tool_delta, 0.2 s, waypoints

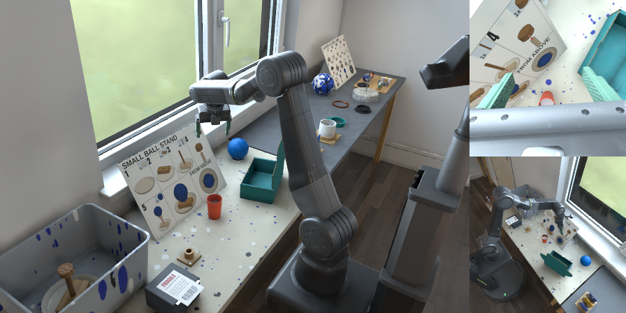R -66 691 1291, -7 96 26, 97 0 23, 98. Base. Camera 976, 1 52 85, 100 -2 0

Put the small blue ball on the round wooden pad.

R551530520500504499500 B500500500
